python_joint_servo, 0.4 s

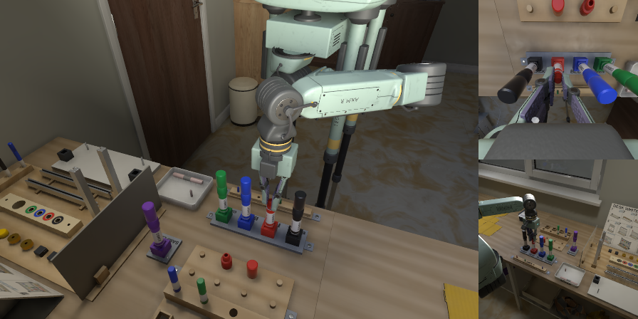R joints -84 105 77 119 71 94 130, 603 147 875, 1 0 -100, 21 -98 0, 13. Torso joints 563. Base. Camera 1020 357 1355, -64 -46 -62, -57 82 -2
arm.servo_j([-1.463, 1.834, 1.337, 2.075, 1.232, 1.633, 2.277])
arm.gripper.move(0.013)
torso.move(0.563)
base.move(0.000, 0.000, 0.000)

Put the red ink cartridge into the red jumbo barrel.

arm.servo_j([-1.465, 1.834, 1.334, 2.073, 1.224, 1.637, 2.278])
arm.gripper.move(0.026)
